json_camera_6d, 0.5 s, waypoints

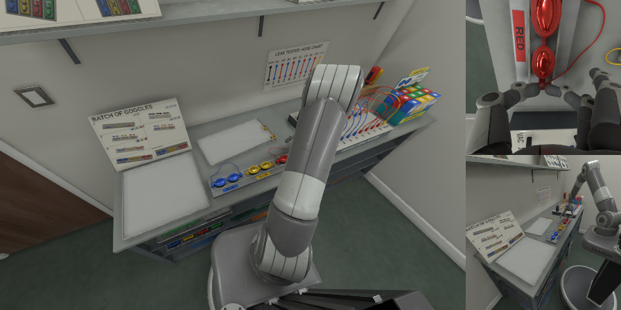R 386 -25 937, -2 57 82, -40 -76 52, 7, tips 0 -18 159, 30 95 176, 0 13 161, -30 95 176. Base. Camera 1592, 0 -62 -78
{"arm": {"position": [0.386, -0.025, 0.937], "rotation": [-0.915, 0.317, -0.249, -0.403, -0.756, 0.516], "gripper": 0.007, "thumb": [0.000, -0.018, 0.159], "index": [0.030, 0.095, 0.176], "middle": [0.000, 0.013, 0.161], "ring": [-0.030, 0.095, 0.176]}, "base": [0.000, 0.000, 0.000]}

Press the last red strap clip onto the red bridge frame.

{"arm": {"position": [0.386, -0.018, 0.947], "rotation": [-0.912, 0.319, -0.259, -0.410, -0.753, 0.514], "gripper": 0.000, "thumb": [0.000, -0.010, 0.154], "index": [0.030, 0.094, 0.176], "middle": [0.000, 0.001, 0.154], "ring": [-0.030, 0.095, 0.176]}, "base": [0.000, 0.000, 0.000]}
